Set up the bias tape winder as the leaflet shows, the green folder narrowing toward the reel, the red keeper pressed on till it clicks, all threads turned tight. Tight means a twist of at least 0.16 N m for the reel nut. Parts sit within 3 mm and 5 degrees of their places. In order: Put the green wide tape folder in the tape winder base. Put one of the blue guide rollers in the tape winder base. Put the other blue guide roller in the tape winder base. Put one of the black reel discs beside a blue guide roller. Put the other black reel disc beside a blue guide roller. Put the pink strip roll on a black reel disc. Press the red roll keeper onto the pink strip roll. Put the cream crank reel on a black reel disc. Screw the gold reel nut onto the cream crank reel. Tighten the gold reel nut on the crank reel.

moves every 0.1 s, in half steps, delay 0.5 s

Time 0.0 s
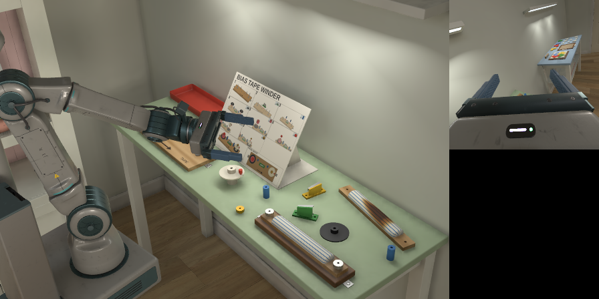C532 R506677540596507473472529408110e374635532

hold
B501500503
B505500511
B511500524
B517501536
R502500504 B522501547
R500500504 B526501555
B529502562
B532502569
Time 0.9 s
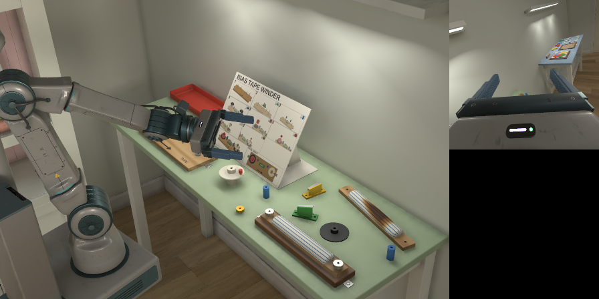C532 R507677545597507476475529408110e375635533

B534502574
B536503576
B537503579
B537503577
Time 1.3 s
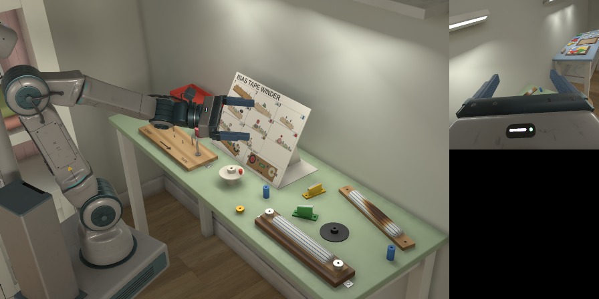C532 R510677573599507492490529405110e381635540

B535503574
B533503570
B531502564
B527502556
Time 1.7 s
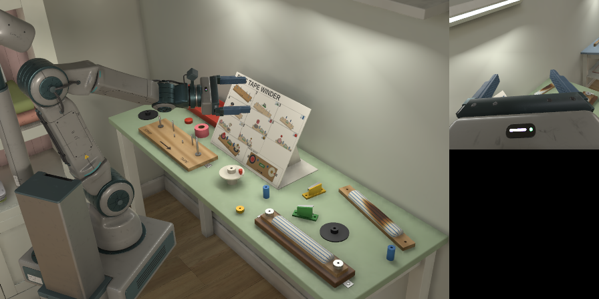C532 R506677612599508515512529405110e389635550

B523502549
B519501540
B514501527
R502500498 B508501516
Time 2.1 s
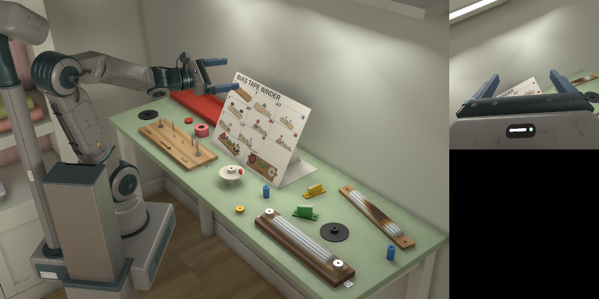C532 R494677647593507536532529410110e393635561

B503501507
hold
hold
hold
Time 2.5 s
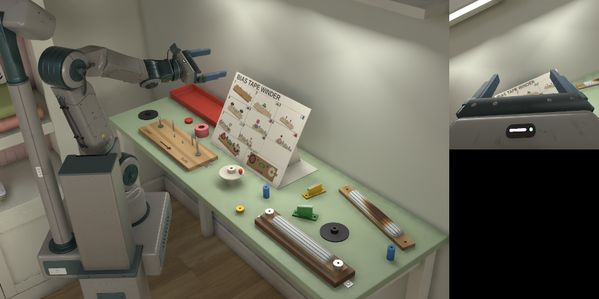C532 R484677666588508547543529414110e394635568

R512508490496508504500 B500500500
R523518477492518510500
R533528469490524514500
R539532465491528518495
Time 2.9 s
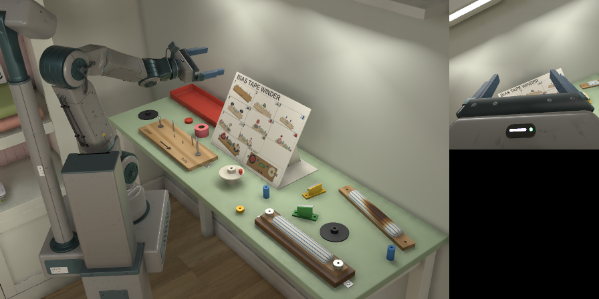C532 R483677667588508548544529415110e394635569

R541534461491530520500
R539538461491530520489
R539538461493532520500
R537538461495532520492
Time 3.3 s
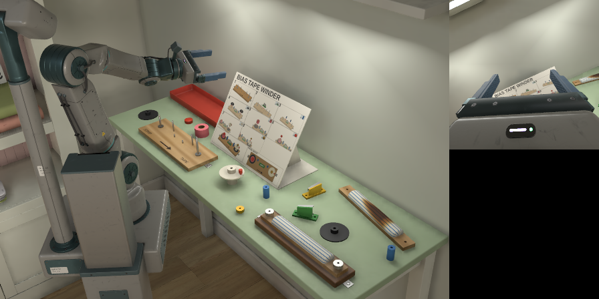C532 R488681663592515537532527409110e395634572

R537540461497530520500
R535540461497530520493
R535540463499530520500
R535540463501530522500
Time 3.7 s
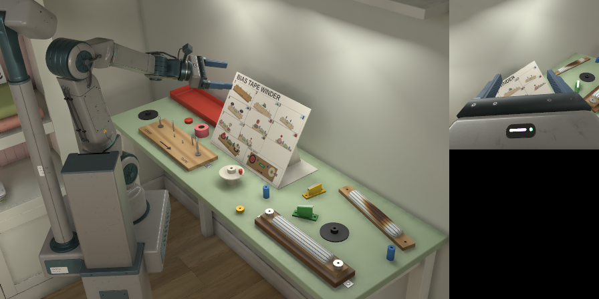C532 R496689654594531515507524403097e398633579

R533542463501532522500
R533542463503532520500
R533542465505530520500
R531542465505530520497
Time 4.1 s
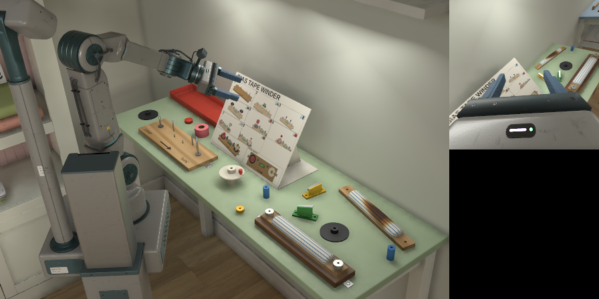C532 R504698646589545493481521404082e404631587

R529542465507530520500
R531542467509530520500
R531542467509530518500
R529542467511530518500
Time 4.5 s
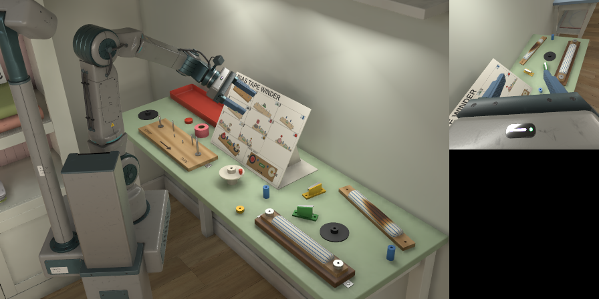C532 R511707638577559474456519412082e412632596

R529544469511530518500
R529544469513532516500
R529544471514532514500
R529544471514530514500
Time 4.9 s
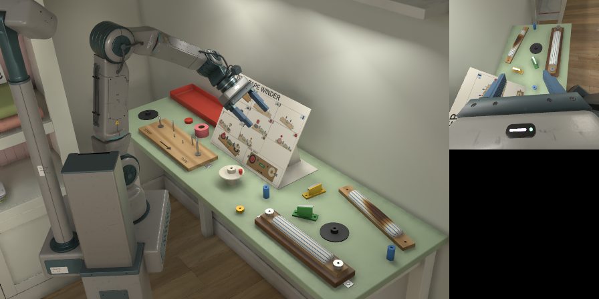C532 R518716631560571462435515425079e421633604

R529544471514530514500
R529544471516530513500
R529544473516530511500
R529546473518530509500
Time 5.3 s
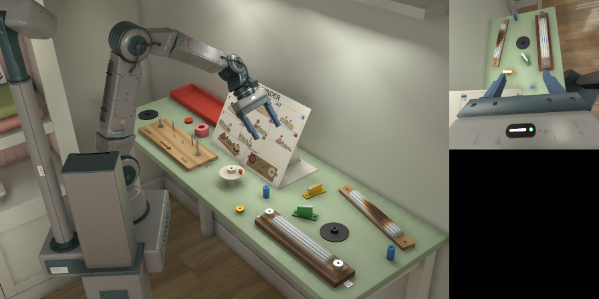C532 R524726624541581458418512445079e432637610

R529546475518530507500
R529546473518530507500
R529546475518530507500
R531546475520532505500
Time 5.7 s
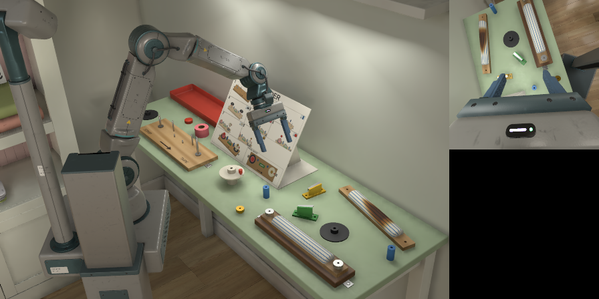C532 R531736618523589460406509466079e444642613

R531546477520532503500
R531546477520530503500
R531546477520530501500
R531546477520530499500
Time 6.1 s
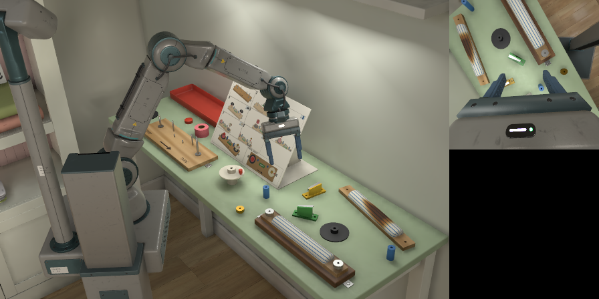C532 R537746612509595469401506490079e456648613

R531544477520530499500
R533544477518530497500
R529538481516528497500
R524528485514522498500
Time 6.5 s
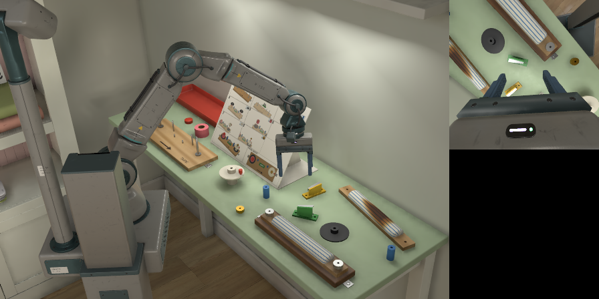C532 R544756607501599483401503515079e467655609

R512514492508512498500
R504504496
hold
hold
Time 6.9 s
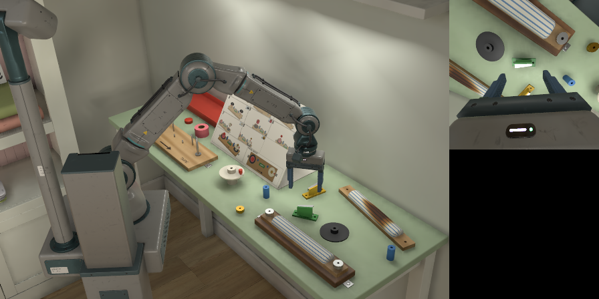C532 R551766602499600496407501537079e475661603

R492524500
R486546500500498500497
R488556500
R492554498500500500496
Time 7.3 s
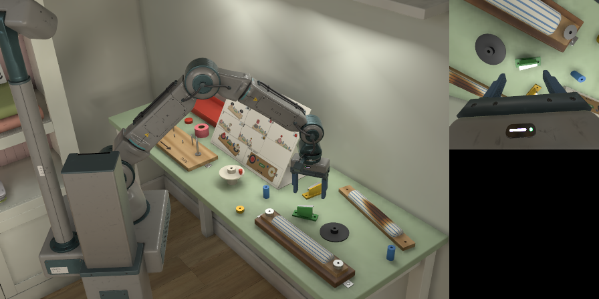C532 R552767601500600500409500542079e477663601

R496550498
R498544500500500500490
R500528500
R500512500
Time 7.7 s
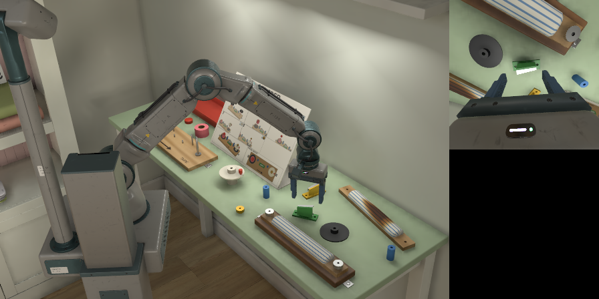C532 R551775601500600500409500541076e479665601

hold
hold
R500500500500500500477
hold
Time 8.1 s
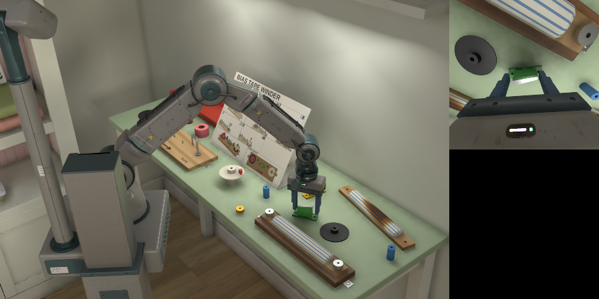C532 R550785601500600500409500541062e482669601

hold
hold
hold
hold
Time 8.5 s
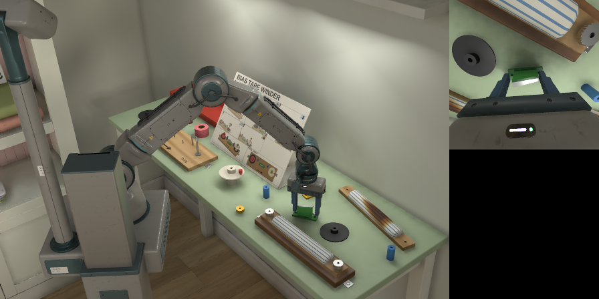C532 R550785601500600500409500541049e482669601

R494472506500496500500
R489444516500490500500
R475430535500478500500
R462436551500468500500
R452442560500464500500
R446446564500462502500
R444452562500462502500
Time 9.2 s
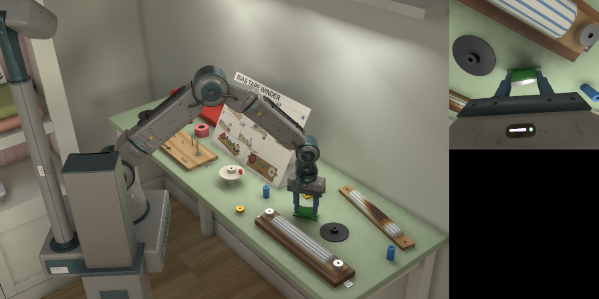C532 R549781602500600500408500539050e479666602

R444456562500464500500
R440460564500464500500
R438460564500464502500
R438464564500464502500
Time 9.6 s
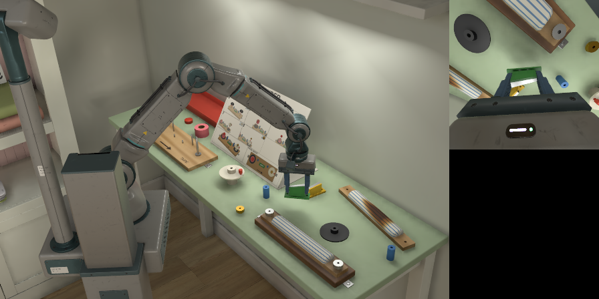C532 R541768613500600500401501516050e468655604

R438466564500462500500
R436468566500462500500
R436470566500464500500
R436472564500464502500
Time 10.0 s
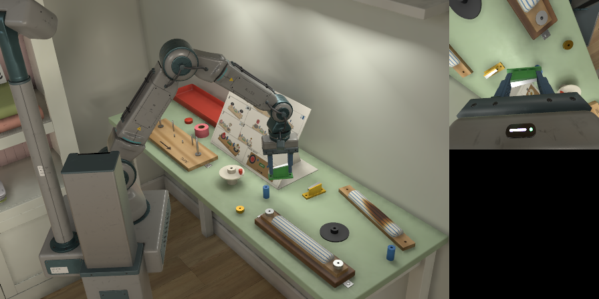C532 R528758627501600500401501488050e457647607

R436474564500462502500
R436478564500462500500
R436480564500464500500
R436480564500464502500
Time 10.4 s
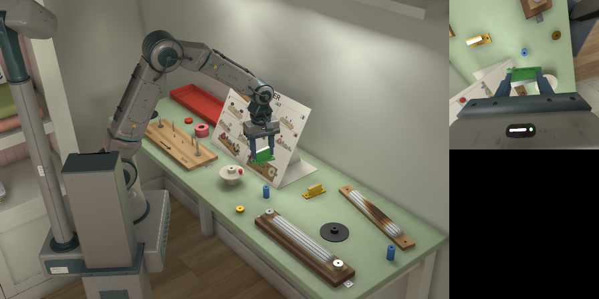C532 R514751641501600500408500461050e447642608

R438482564500464502500
R440486564500464500500
R440490564500464500500
R440492562500462500500
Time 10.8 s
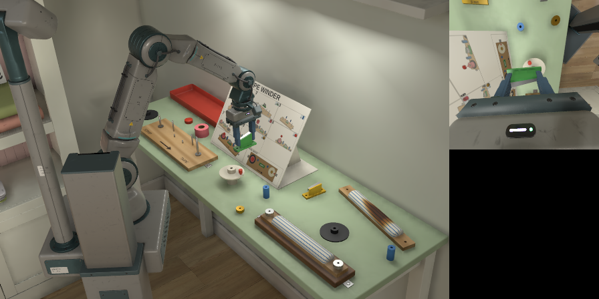C532 R500745655501600500423500437050e440639610

R442494562500462500500
R444496562502464500500
R444500562502464502500e507508518
R446504562500464502500
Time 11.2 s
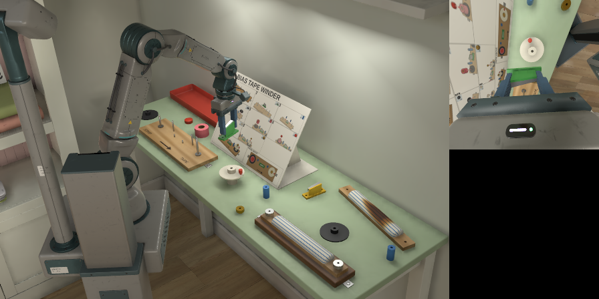C532 R487742669500600500443500418050e436639613

R450506562500464500500
R450510562500462500500
R450514558500462500500
R454518558502464500500
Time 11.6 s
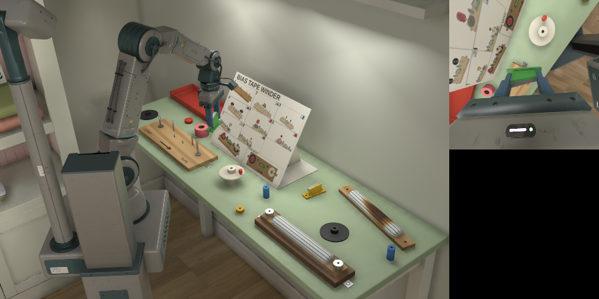C532 R474741683500600500468500405050e435639616

R456522560502464500500
R458528557500462500500
R460536557500462500500
R462544555500464500500
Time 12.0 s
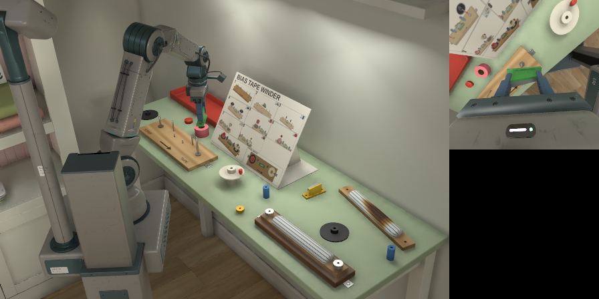C532 R463743696500600500496500400050e437643624

R462554555500464500500
R464568553502464500500
R468576549502466500500
R475570537502476500500
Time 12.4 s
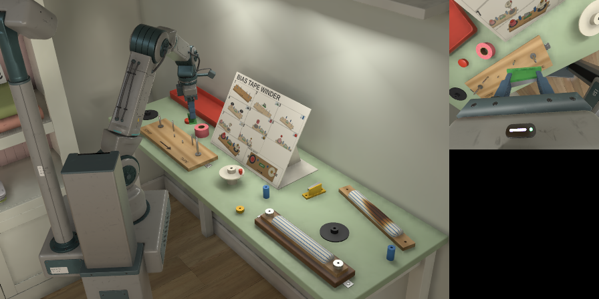C532 R453748708500600500524500403050e440648633

R483558527500484500500
R490534512500492500500
hold
hold
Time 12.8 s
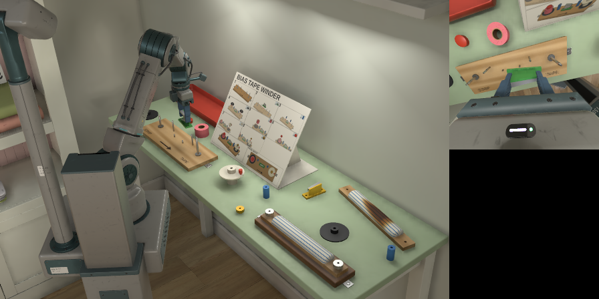C532 R445761720500600500549500413050e443658646

hold
R500500500
hold
R498500500
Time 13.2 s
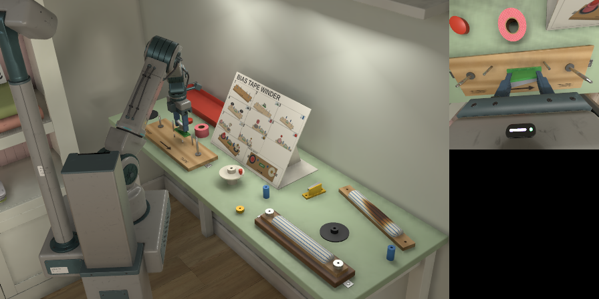C532 R442772725500600500558500419050e444664652

R486502504
R474504507
R476512507500498500500
R486518504
R496520502
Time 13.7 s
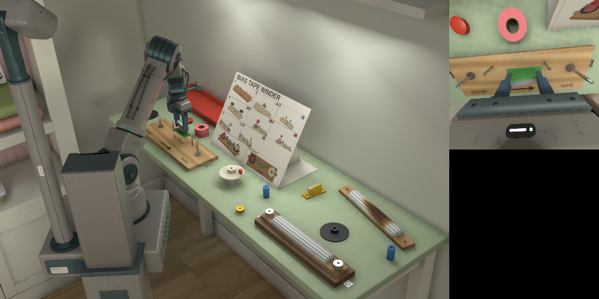C532 R442772725500600500558500418050e444663652

R498516500
R500514500
R500512500
R500514500
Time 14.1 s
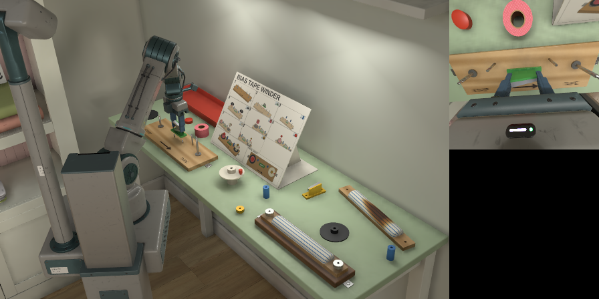C532 R438773726500600500559500419050e442665654

R500514498
R500512498
R500508500
R500504500
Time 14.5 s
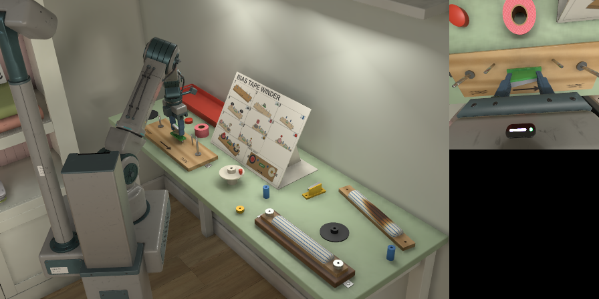C532 R438777726500600500558500419050e443666655

hold
hold
R500504500
R500506500
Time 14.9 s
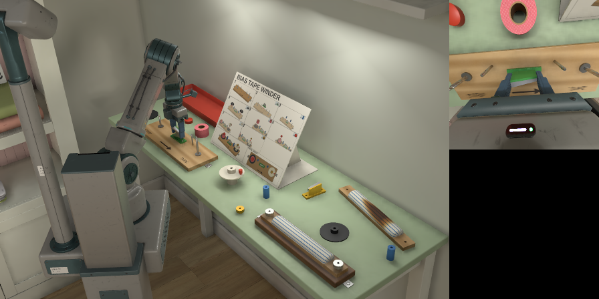C532 R438780726500600500558500419050e443667656

R500506500
hold
R500506500
hold
R500506500498500498516
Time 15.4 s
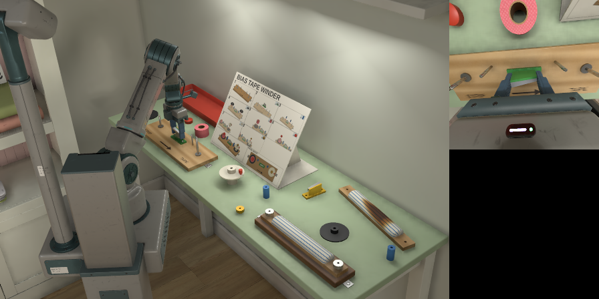C532 R438780726500600501558501419050e443668656

hold
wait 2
R500494500
R502470498
R508440492502504500496
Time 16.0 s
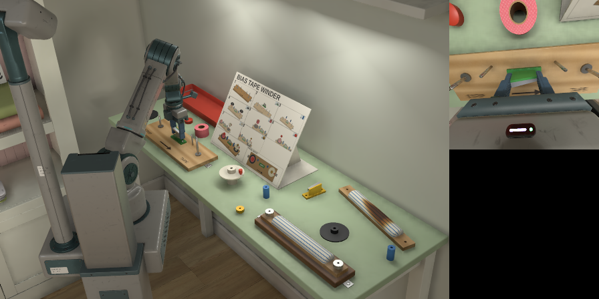C532 R438781726500600500559500419066e443668657

R521422475504510496500
R537420459506514492490
R554436442506520490500
R566456430508524488496
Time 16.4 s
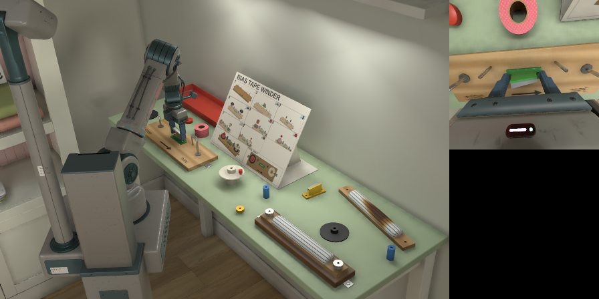C532 R438780726500600499559499419066e443667656

R571474421508526486500
R573486417505526484500
R575496417505526482500
R575502417505524482500
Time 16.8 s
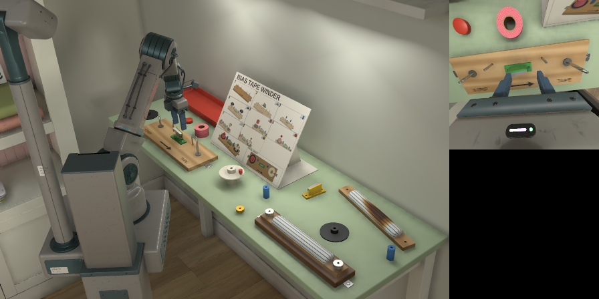C532 R443764720505600503552500414054e440654643

R573506415503524484500
R573508415503524484500
R573512415503524482500
R573514415501524482500
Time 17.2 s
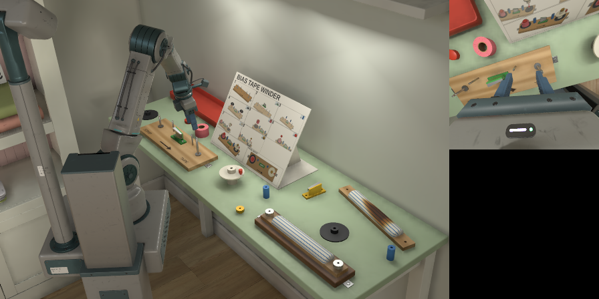C532 R459759703517598506534500406050e436645630

R571516415499522482500
R573516415499522482500
R571518413499522482500
R571518413499522484500
